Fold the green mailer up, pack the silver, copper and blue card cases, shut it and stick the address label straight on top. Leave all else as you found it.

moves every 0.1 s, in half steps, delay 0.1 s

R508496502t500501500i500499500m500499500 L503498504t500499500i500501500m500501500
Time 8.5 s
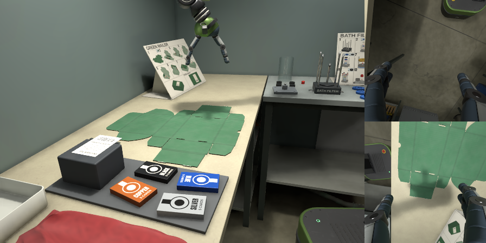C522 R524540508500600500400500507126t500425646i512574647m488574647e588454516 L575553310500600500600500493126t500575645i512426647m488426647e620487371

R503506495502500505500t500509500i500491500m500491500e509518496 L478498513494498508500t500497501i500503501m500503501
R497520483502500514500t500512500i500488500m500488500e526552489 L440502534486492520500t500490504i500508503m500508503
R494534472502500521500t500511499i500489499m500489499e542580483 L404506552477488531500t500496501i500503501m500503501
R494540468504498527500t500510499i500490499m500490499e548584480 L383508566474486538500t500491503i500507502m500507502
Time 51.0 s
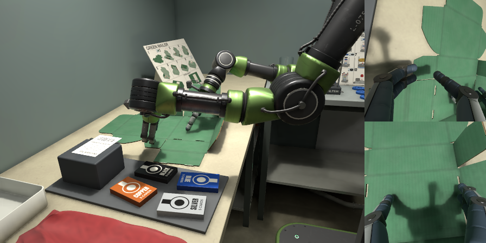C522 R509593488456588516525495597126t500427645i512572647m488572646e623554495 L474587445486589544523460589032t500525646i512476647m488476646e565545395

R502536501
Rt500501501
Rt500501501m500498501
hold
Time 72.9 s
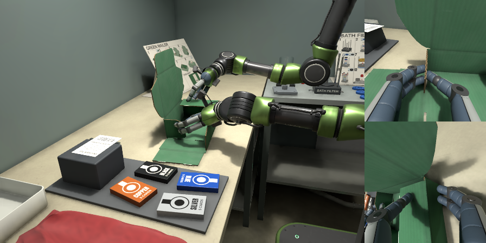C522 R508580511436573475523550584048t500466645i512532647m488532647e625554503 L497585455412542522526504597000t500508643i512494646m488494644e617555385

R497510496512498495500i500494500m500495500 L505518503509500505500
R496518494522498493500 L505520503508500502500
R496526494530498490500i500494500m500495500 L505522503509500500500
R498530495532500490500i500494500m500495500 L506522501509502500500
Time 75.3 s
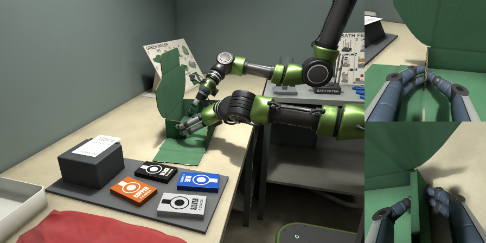C522 R508592512445583504526513596009t500480643i512506644m488507645e625554501 L498587455415547522525500597000t500508643i512494646m488494644e617556385

Rt500510496m500482491
Rt500509496
Rt500504498i500493497m500491496
R502500492t500499500i500501500m500501500
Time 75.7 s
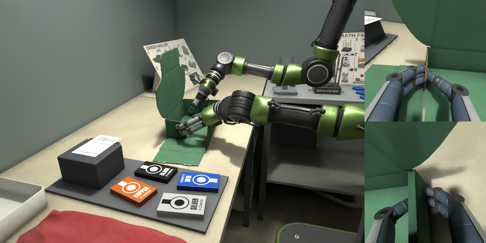C522 R508592512445583504526513596005t500483642i512504644m488506645e625554501 L498587455415547522525500597000t500508643i512494646m488494644e617556385

R501500494500500500500t500498500i500502500m500502500
Rt500497501i500502500m500502500
R499500493508500497500t500496500i500502499m500502499
R497500485522500493500t500492501i500511500m500510500
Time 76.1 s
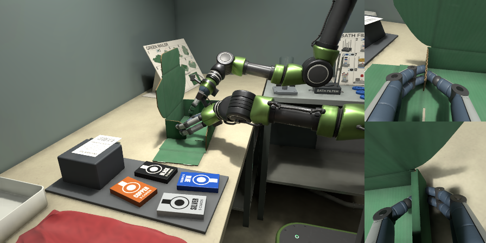C522 R508592512445583504526513596011t500481642i512508645m488510646e625554500 L498587455415547522525500597000t500508643i512494646m488494644e617556385

R496498482526500493500t500493502i500517501m500515500
R495496484521500495500i500518502m500514501
R497498492t500500502i500509501m500507501
Rt500501502i500502501
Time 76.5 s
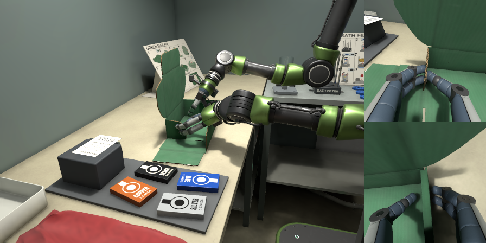C522 R508591510447584513526502597032t500474644i512523646m488523646e625554499 L498587455415547522524500597000t500508643i512494645m488493644e617556385

hold
hold
Rt500499500i500499500
hold
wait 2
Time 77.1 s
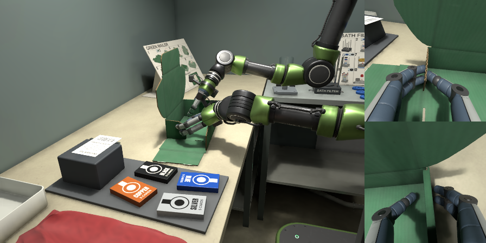C522 R508591510447584514526500597035t500474646i512525647m488525647e625554499 L498587455415547522524500597000t500508643i512494645m488493644e617556385

hold
R501500503t500505500i500495500m500495500
R500500504
R502500505t500505500i500495500m500495500
R502500505t500505500i500495500m500495500
R502500505t500505500i500495500m500495500
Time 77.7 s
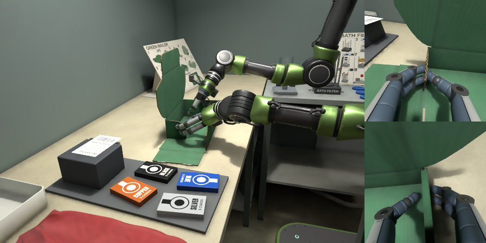C522 R508591510447584514526500597024t500479646i512520647m488520647e625554499 L498587455415547522524500597000t500508643i512494645m488493644e617556385

Rt500505500i500495500m500495500
R500500504495500502500t500505500i500495500m500495500
R500500504489500503500t500505500i500495500m500495500
R501500503485500503500t500505500i500495500m500495500
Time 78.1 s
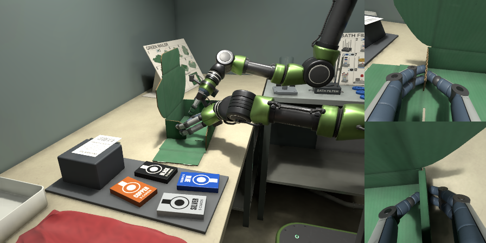C522 R508591511447584513526501597012t500485646i512514647m488514647e625554499 L498587455415547522525500597000t500508643i512494645m488493644e617556385

R501500503484500505500t500506500i500495500m500495500
Rt500500499i500495500m500495500
Rt500502499i500498499m500498499
R500500500497500501500t500512494i500492496m500492496
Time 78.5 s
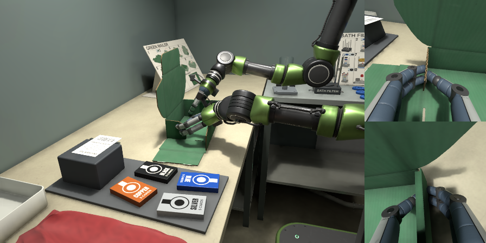C522 R508591511445583507526509596007t500487646i512511647m488511647e625554500 L498587455415547522525500597000t500508643i512494645m488493644e617556385

Rt500521490i500486493m500485493
Rt500526486i500482491m500480491
Ri500482491
R498500499502500501500t500524487m500481491
R499502497510500507500
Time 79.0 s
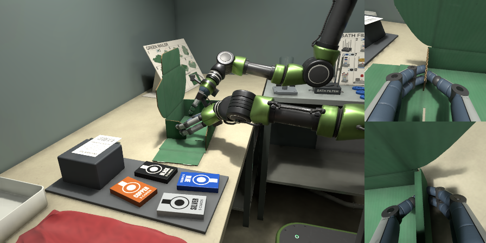C522 R508591511445583506526510596003t500489645i512509646m488511646e625554500 L498587455415548522525500597000t500508643i512494645m488493644e617556385

R499504497522500514500
R498508495532500521500
R497512496537500524500
R499518497531500527500
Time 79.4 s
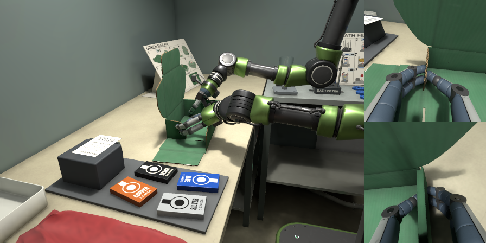C522 R508592511441579514526503597003t500490645i512510646m488510646e628555499 L498587455415548522525500597000t500508643i512494645m488493644e617556385

R501522498522500527500
R503522499t500522488i500479490
R502520501
Rt500523487i500480490
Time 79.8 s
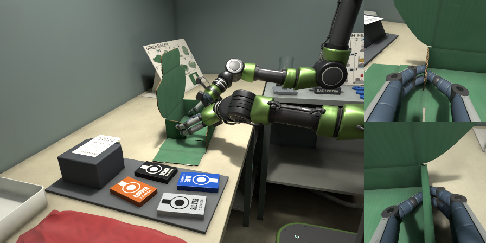C522 R508592511431568524526493596003t500490644i512511647m488510646e635556497 L498587455415548521524500597000t500508643i512494645m488493644e617555385

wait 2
L501512503t500485493i500513494m500511495
R500516500 L501510503t500495498i500505498m500504499
L501508503t500501500i500499500m500499500
R500514500503500504500 L501500503504504506500t500502500i500498500m500498500
R500512500 L508474502505506494500t500502500i500497500m500497500
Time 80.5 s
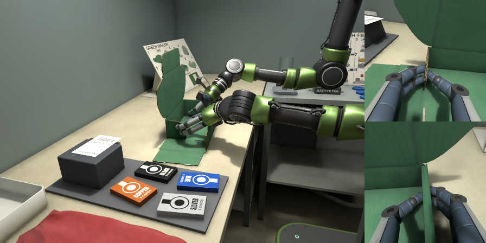C522 R508592511431569524526493596003t500490644i512511647m488510646e635556497 L498587455415548521524500597000t500509644i512493646m488493645e617556385

R502510501501500503500 L514444498508508480500
R502508501 L525420495510508467500
R502506501501500503500 L532416490508508457500t500499500
L544432484508510453500
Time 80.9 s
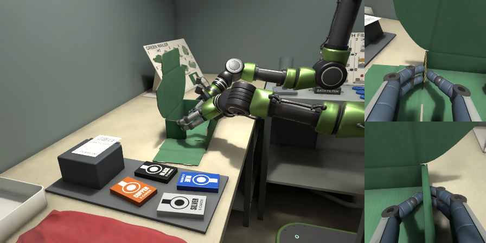C522 R508592511432569524526493596003t500490644i512511647m488510646e635556497 L500581455420554526528494596004t500511644i512490646m488490645e617556386

R502504501502502501500 L554450483507510452500t500501500i500497500m500498500
R505504512 L564468481508510450500t500504501i500496500m500497501
R508504524 L571482480508510450500m500497501
R513504536 L574492482509510451500t500503501
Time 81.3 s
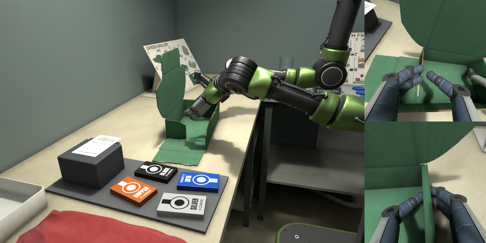C522 R508592511432569524527492596003t500490644i512511647m488510646e635556497 L508572453438571533529482594006t500512644i512488646m488488645e615556387

R514504539 L577496481509510451500t500502501i500498501m500498501
R511504531 L577498481507510452500
L577502481507510452500
L574520482507510452500
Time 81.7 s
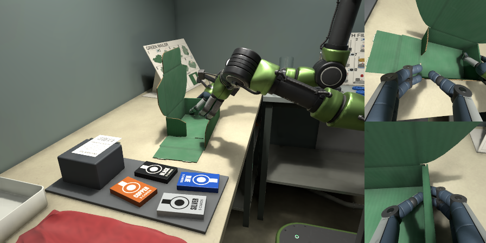C522 R509592516432569525527492596003t500490644i512511647m488510646e635556497 L520571451460582540528469591012t500515645i512486647m488486646e616556388

L570544482507508456500
L554580487505506469500
L538602492
L522586496502502492500
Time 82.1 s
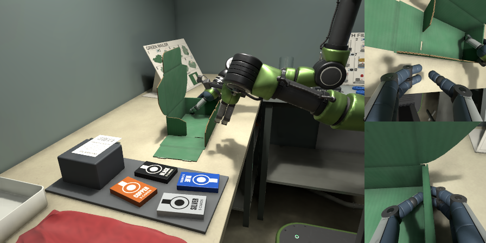C522 R509592517432569525527492596003t500490644i512511647m488510646e635556497 L531577448482587545524459588012t500515645i512485647m488486647e619555388

L511552497
L505522498
hold
hold
